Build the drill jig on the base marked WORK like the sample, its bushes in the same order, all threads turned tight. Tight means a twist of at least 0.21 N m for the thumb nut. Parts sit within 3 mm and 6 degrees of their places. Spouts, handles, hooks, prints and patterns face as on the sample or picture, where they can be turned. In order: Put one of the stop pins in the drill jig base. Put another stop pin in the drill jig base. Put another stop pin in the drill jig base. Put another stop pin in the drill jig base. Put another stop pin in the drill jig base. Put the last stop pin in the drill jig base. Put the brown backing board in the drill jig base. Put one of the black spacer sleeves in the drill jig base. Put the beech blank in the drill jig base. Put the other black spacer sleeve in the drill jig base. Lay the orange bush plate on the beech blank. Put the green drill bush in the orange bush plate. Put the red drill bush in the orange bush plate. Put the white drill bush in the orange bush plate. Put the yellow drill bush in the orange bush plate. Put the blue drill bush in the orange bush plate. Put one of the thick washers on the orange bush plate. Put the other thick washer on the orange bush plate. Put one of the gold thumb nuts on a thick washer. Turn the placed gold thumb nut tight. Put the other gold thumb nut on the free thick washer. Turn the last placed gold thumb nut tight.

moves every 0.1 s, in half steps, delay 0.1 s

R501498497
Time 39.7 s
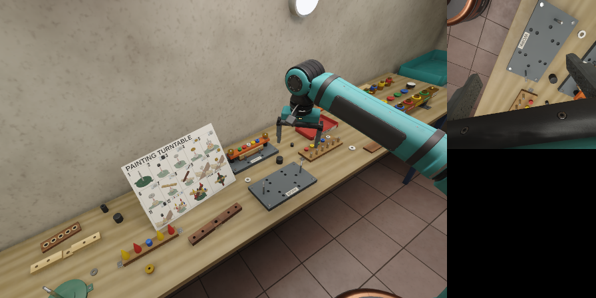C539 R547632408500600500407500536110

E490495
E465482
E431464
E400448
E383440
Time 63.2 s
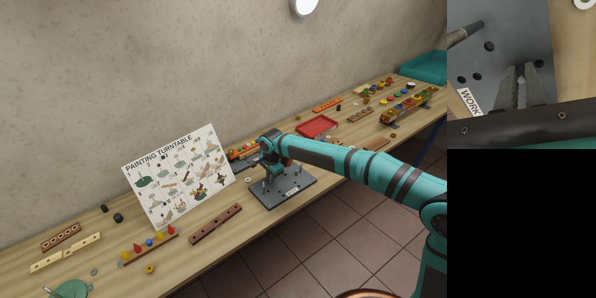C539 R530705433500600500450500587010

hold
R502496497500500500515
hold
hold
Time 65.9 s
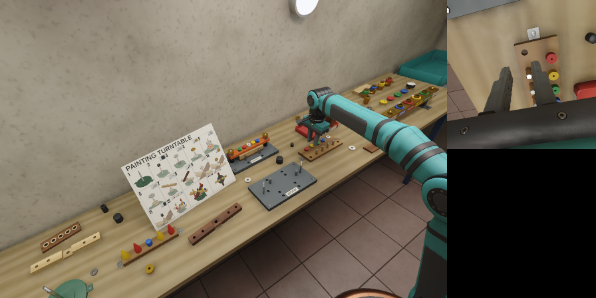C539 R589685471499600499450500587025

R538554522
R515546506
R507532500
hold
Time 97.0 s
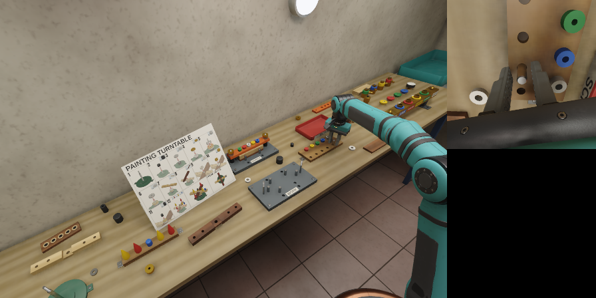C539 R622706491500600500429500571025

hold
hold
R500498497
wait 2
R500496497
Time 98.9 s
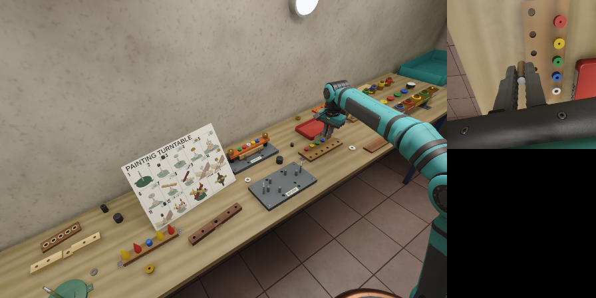C539 R599680469500600500443500582010

R408496409500526500500
R407496408499526502500
R407498409499526502500
R405500409499526502500
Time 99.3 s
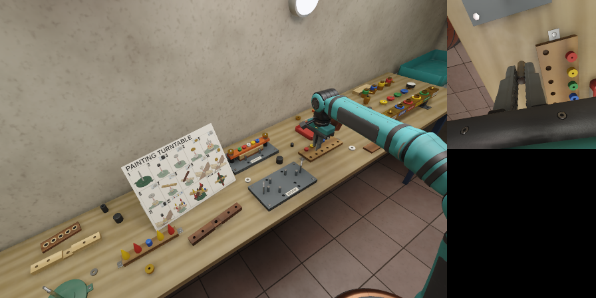C539 R582680453500600500457500590010

R406504409500526500500
R408514411499524502500
R413528413499520502500
R426550426499514502500
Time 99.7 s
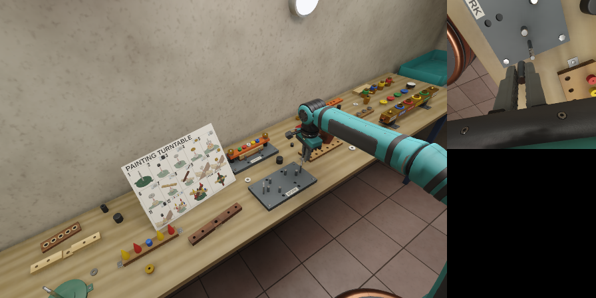C539 R565683437500600500471500596010

R442570443
R466578466
R486572484
R497552495
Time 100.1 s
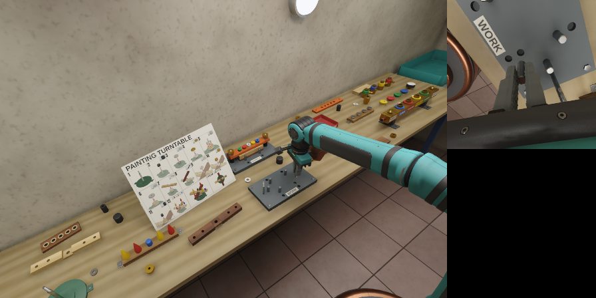C539 R557696430500600500474500597010

R501534498
R501514498
R503504497
hold
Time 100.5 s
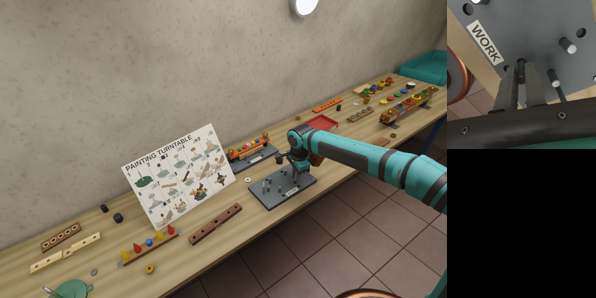C539 R557700430500600500474500597010

hold
hold
R501502498
R501508498
R501512498
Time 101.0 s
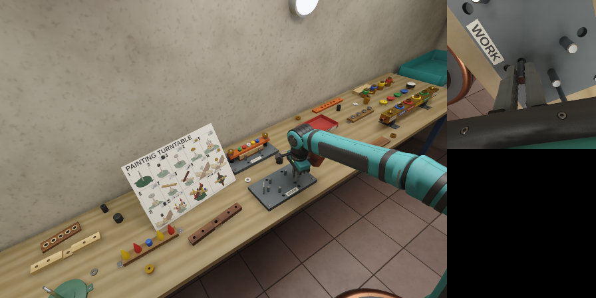C539 R558701430500600500474500597010

R501514498
R501516498
R501518498
R501520498
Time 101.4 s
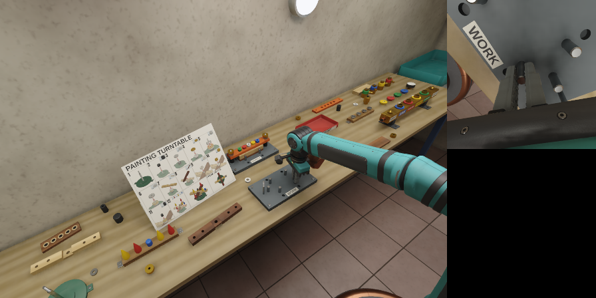C539 R557704430500600500474500597010

R501520498
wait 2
R501506498
R501498498
hold
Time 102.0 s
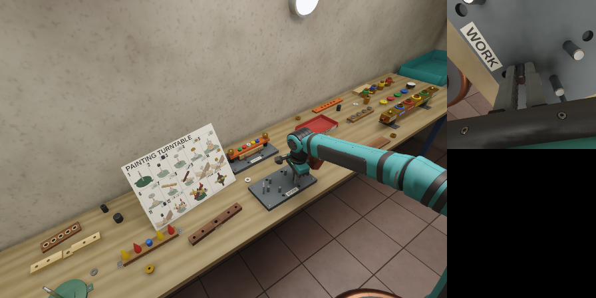C539 R557705430500600500474500597010

hold
hold
R501498498500500500540
R501498498500500500540
R501498498500500500540
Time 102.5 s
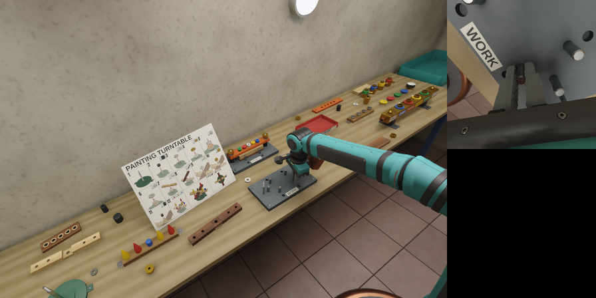C539 R557705430500600500474500597038

R503496497502500501530
hold
hold
R501498498
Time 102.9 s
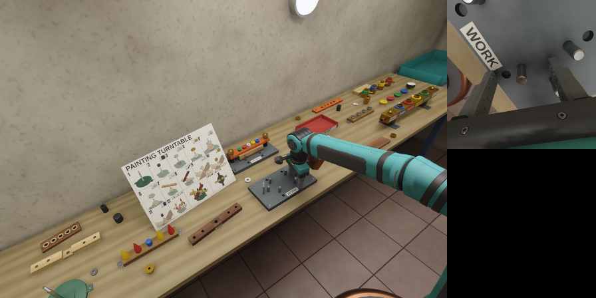C539 R558705430500600500474500597068

hold
R501492498
R501480498
R502458499
R504434499
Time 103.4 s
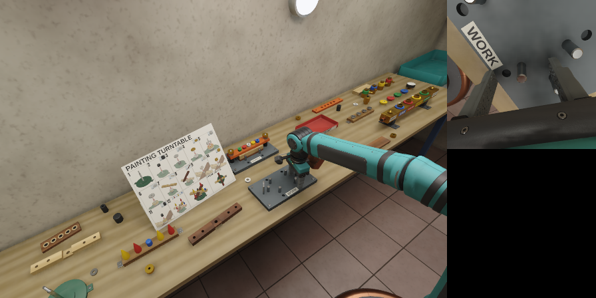C539 R557702430500600500474500597068

R519414505
R543404518
R572414532500498500500
R596438543500496500500
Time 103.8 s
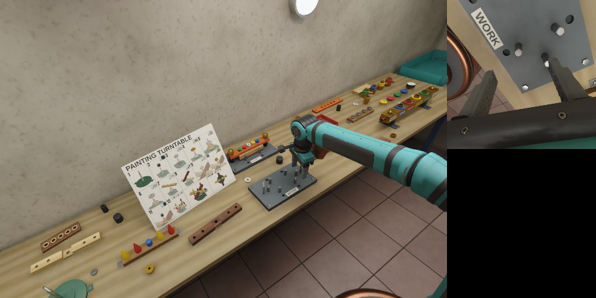C539 R564687433500600500474500596068

R613466549500494500500
R620486553500492500500
R622498554500492500500
R622506554501492498500
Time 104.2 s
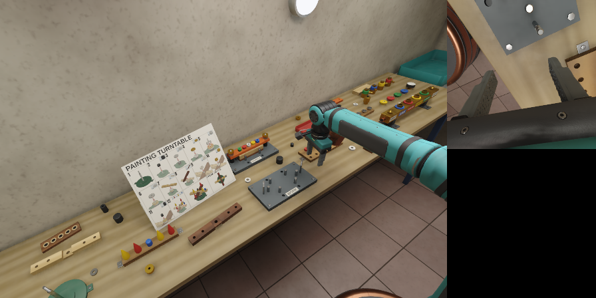C539 R584683442499600500469500595068

R621508554501492498500
R621508553501490498500
R621508555501490498500
R621510555501492498500
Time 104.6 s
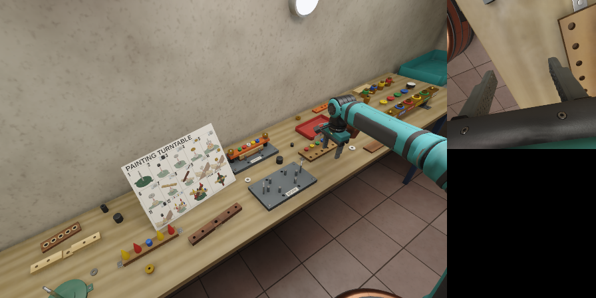C539 R605685452499600500464500593068

R620510555501492498500
R622508555503492499500
R623508554503490499500
R622508554501490498500
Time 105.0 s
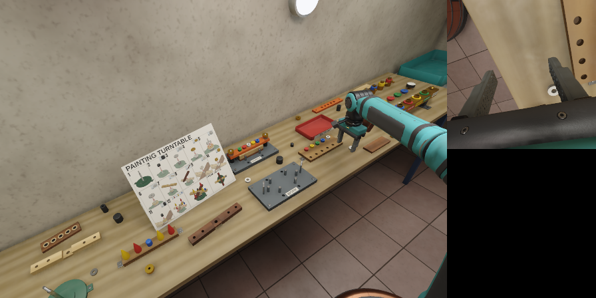C539 R626687462500600500459500591068

R621508554500490500500
R621510554500492500500
R621510554501492498500
R621512554501492498500
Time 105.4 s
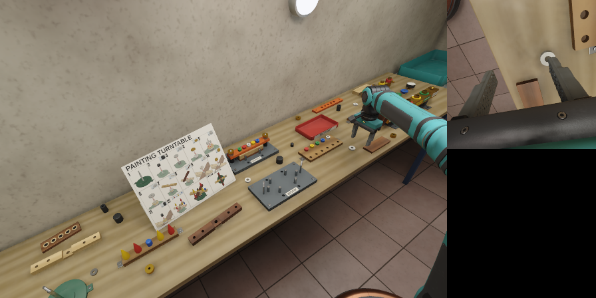C539 R647688472499600500454500589068

R618518551
R612526550500494500500
R593538542
R566548529501498498500
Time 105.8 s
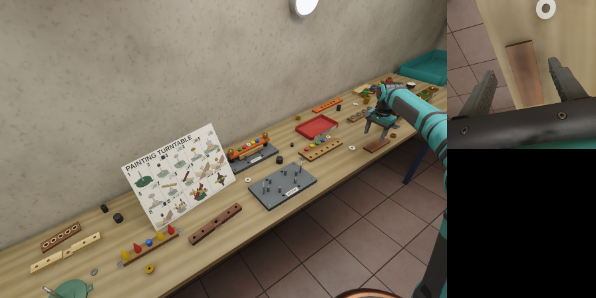C539 R667693481499600499451500587068

R538548514
R514538503
R504522500
hold
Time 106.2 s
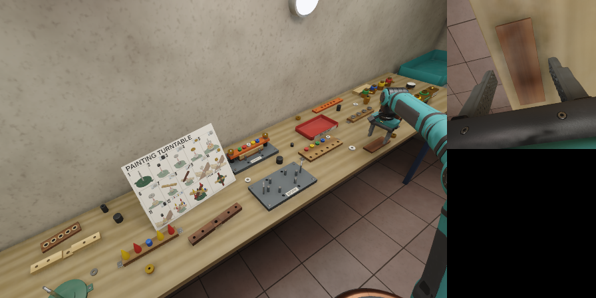C539 R672701484500600500451500587068

R499502497
hold
hold
hold
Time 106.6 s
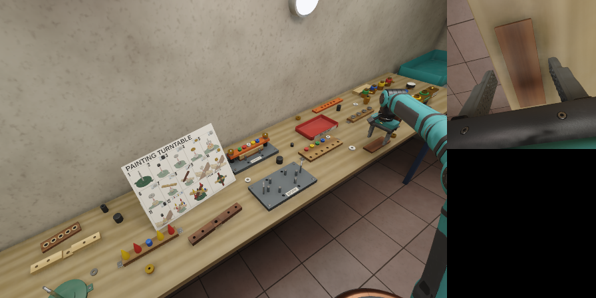C539 R672701483500600500451500587068

R503508499
R503520499
R503538499
R503548499
R501544498
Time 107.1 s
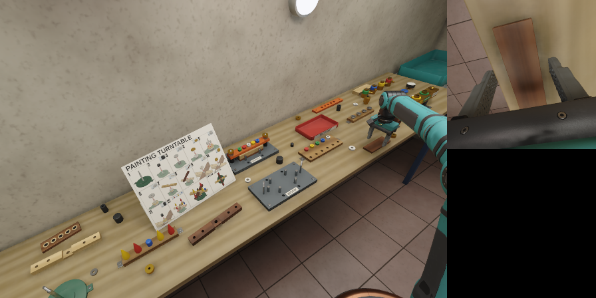C539 R672707484500600500451500587068

R501532498
R499514497
hold
hold
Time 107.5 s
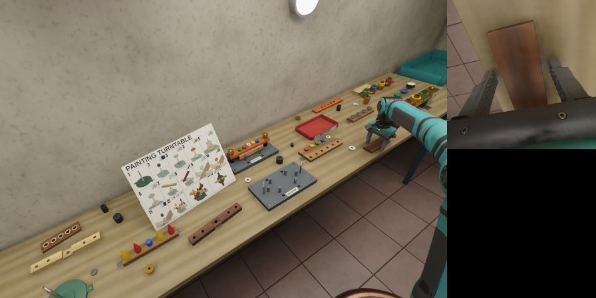C539 R672712484500600500451500587068

hold
R501498498500500500460
R501498498500500500460
R501498498500500500460
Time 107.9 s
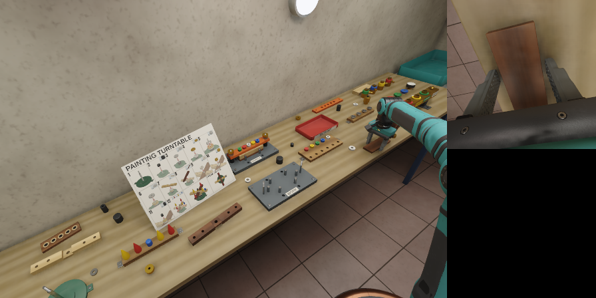C539 R672712484500600500451500587049

R501498498500500500490
R501498498500500500490
R501498498500500500490
R499496497
R499486497
R499474497
R501448498
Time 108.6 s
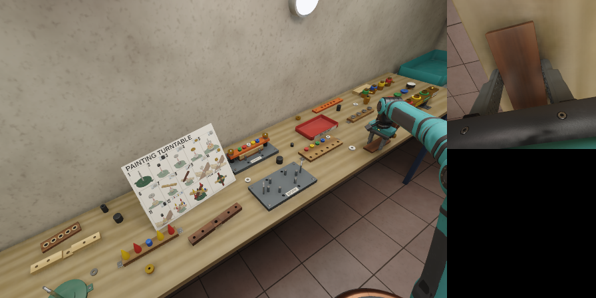C539 R672710484500600500451500587049

R497426496
R480406491
R454404479
R423420466
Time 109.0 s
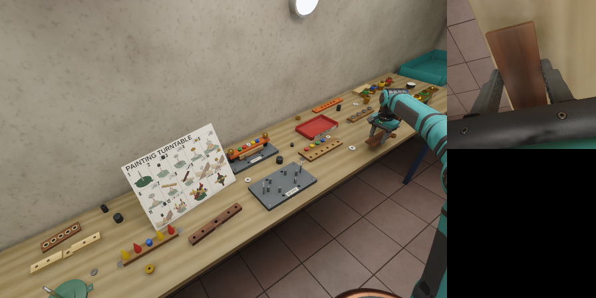C539 R669696482500600500451500587049

R399446455
R383468451
R380480449
R380484449
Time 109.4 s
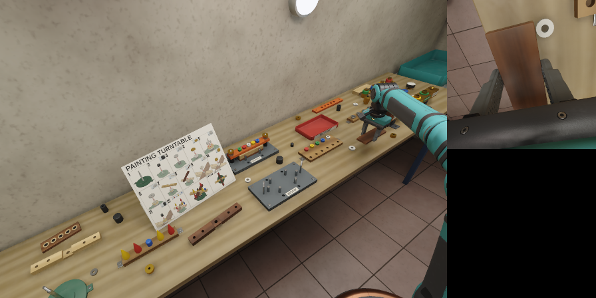C539 R650689475501600500451500587049

R380488449
R380488449
R380488449501498503500
R381488447
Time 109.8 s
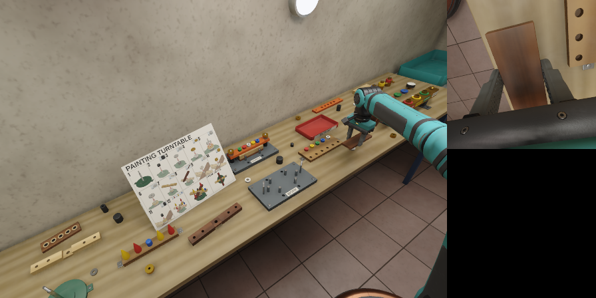C539 R629687466501600500451500587049

R381488447
R380488448
R380488448
R380486448
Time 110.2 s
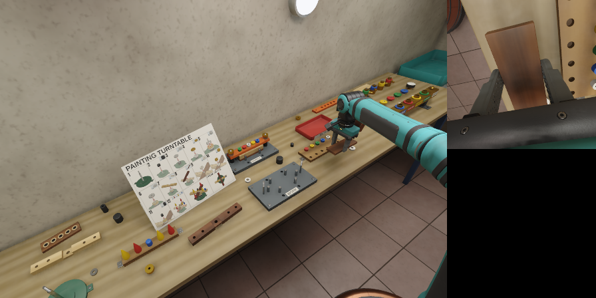C539 R607686457500600500450500587049

R378486447
R377488448
R378488448
R380488448
